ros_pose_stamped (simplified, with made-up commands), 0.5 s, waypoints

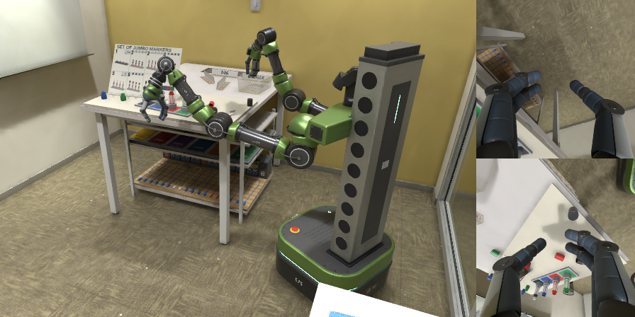R 668 36 938, 20 11 -97, -96 22 -17, 29, tips 0 -23 146, 12 22 147, -12 22 147. L 592 640 836, 0 0 -100, 2 100 0, 44, tips 0 31 145, 12 -30 146, -12 -30 146. Base. Camera -882 1322 1437, 70 -55 -45, -61 -79 2
right_pose: {position: {x: 0.6683, y: 0.0358, z: 0.9375}, orientation: {x: -0.624, y: 0.773, z: -0.020, w: 0.111}}
right_gripper: {position: 0.0288}
right_thumb: {thumb_x: 0.0000, thumb_y: -0.0235, thumb_z: 0.1456}
right_index: {index_x: 0.0115, index_y: 0.0225, index_z: 0.1469}
right_middle: {middle_x: -0.0115, middle_y: 0.0223, middle_z: 0.1466}
left_pose: {position: {x: 0.5923, y: 0.6396, z: 0.8365}, orientation: {x: 0.008, y: 1.000, z: 0.000, w: 0.000}}
left_gripper: {position: 0.0438}
left_thumb: {thumb_x: 0.0000, thumb_y: 0.0311, thumb_z: 0.1453}
left_index: {index_x: 0.0115, index_y: -0.0299, index_z: 0.1461}
left_middle: {middle_x: -0.0115, middle_y: -0.0296, middle_z: 0.1465}
base: {forward: 0.0000, left: 0.0000, turn_left: 0.000}

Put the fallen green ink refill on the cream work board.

right_pose: {position: {x: 0.7119, y: -0.1528, z: 0.9994}, orientation: {x: -0.362, y: 0.897, z: -0.046, w: 0.248}}
right_thumb: {thumb_x: 0.0000, thumb_y: -0.0236, thumb_z: 0.1455}
right_index: {index_x: 0.0115, index_y: 0.0226, index_z: 0.1469}
right_middle: {middle_x: -0.0115, middle_y: 0.0224, middle_z: 0.1465}
left_pose: {position: {x: 0.5923, y: 0.6397, z: 0.8364}, orientation: {x: 0.008, y: 1.000, z: 0.000, w: 0.000}}
left_gripper: {position: 0.0435}
left_thumb: {thumb_x: 0.0000, thumb_y: 0.0312, thumb_z: 0.1452}
left_index: {index_x: 0.0115, index_y: -0.0293, index_z: 0.1461}
left_middle: {middle_x: -0.0115, middle_y: -0.0296, middle_z: 0.1464}
base: {forward: -0.0002, left: 0.0000, turn_left: 0.000}
